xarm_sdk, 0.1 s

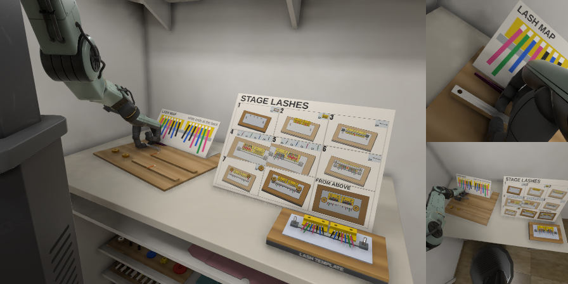R 701 -85 6, 4 -4 -100, 70 -72 5, 1, tips 22 40 128, 24 69 130, 8 53 79, -13 50 71. Base. Camera -353 -259 384, 94 -8 -32, -8 -100 3
arm.set_servo_cartesian([700.7, -84.7, 5.6, 177.0, -0.2, 44.2])
arm.set_gripper_position(10)
arm.move_thumb(22.3, 40.3, 128.2)
arm.move_index(24.4, 68.6, 130.5)
arm.move_middle(8.3, 53.0, 79.1)
arm.move_ring(-13.4, 49.6, 70.9)
base.move(0.0, 0.0, 0.0)

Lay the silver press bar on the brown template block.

arm.set_servo_cartesian([700.7, -84.6, 5.2, 177.0, -0.2, 44.2])
arm.set_gripper_position(0)
arm.move_thumb(23.3, 47.0, 125.7)
arm.move_index(25.4, 61.7, 127.1)
arm.move_middle(8.3, 54.0, 76.1)
arm.move_ring(-13.4, 50.0, 68.6)
base.move(0.0, 0.1, 0.0)
